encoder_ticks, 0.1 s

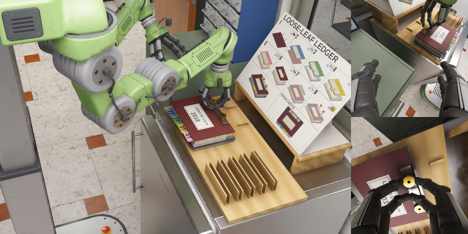R joints -27 17 61 17 39 -117 84, 551 44 82, 0 0 -100, 95 -31 0, 19, tips 19 -18 147, 18 17 146, -18 5 142, -18 -6 142. L joints 39 -4 40 75 108 -146 76, 488 300 120, 35 -64 -69, -81 -58 12, 126, tips 18 74 147, 18 -74 147, -18 -74 147, -18 74 147. Torso joints 768. Base. Camera -52 -977 1015, 31 69 -65, 93 -37 5
1740,2238,2746,2241,2495,720,3003,19,19,-18,147,18,17,146,-18,5,142,-18,-6,142,2494,1998,2503,2902,3278,392,2918,126,18,74,147,18,-74,147,-18,-74,147,-18,74,147,768,0,0,2048

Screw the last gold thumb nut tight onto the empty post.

1730,2224,2758,2244,2496,718,3332,4,18,2,138,18,-7,136,-18,-8,136,-18,7,136,2494,2000,2499,2902,3274,395,2913,126,18,74,147,18,-74,147,-18,-74,147,-18,74,147,770,0,0,2048
